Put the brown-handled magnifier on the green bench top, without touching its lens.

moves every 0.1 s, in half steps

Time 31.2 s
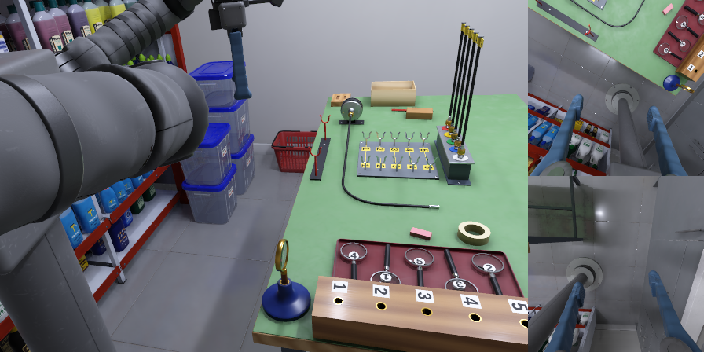C529 R457576261500600500496500400124e472530340 L483558453500600500511500401124e442515522

L500500500500500500489
L500510489500502497500
L500524470500504494478
L498544445499506490500
L498562423498508486468
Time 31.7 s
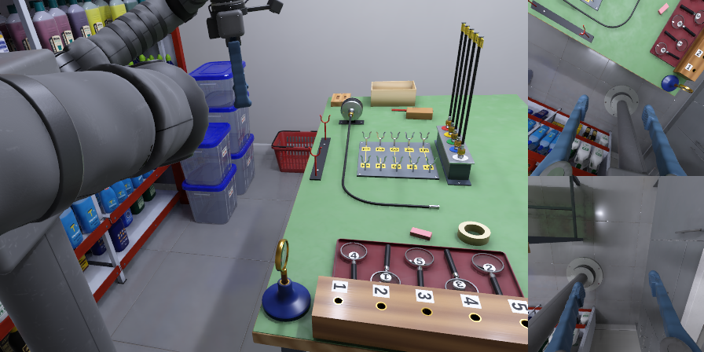C529 R457576261500600500496500400124e472530340 L483563447504600500509500400093e444517521

L496574406497510481500
L494580399497512479489
L493580395495514477500
L490578395495514477489
L489578393495514477500
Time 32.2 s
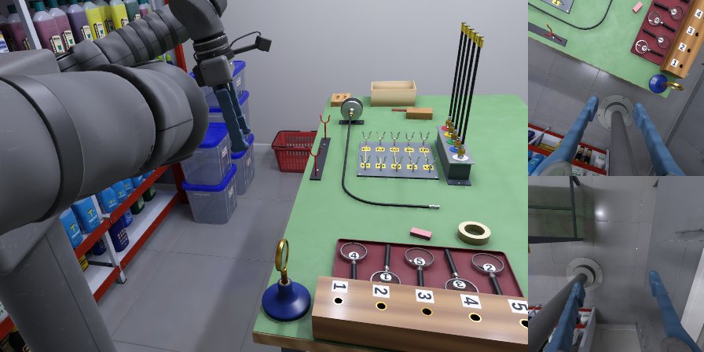C529 R457576261500600500496500400124e472530340 L482579427518598498500498400070e456523512

L489578393495514477489
L489578393495514474500
L489576393494516473490e558538412
L489578393496518471500e555540403
L492578393494518470489
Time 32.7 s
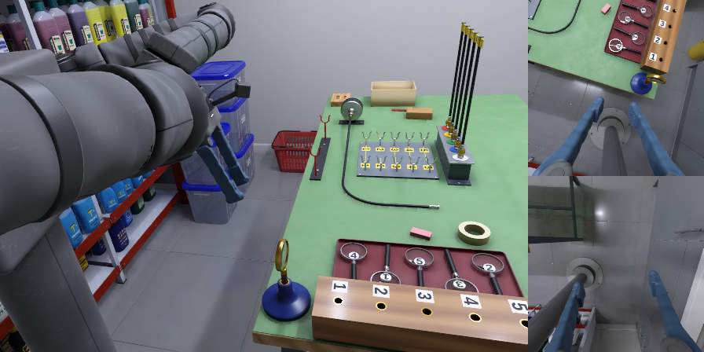C529 R457576261500600500496500400124e472530340 L480595405535593493488497401043e468530494

L497580397494520467500
L504580401494520464500
L512574416496522463500e527514402
L520566433496520466500e518498416
L523550454496518471500e508482438
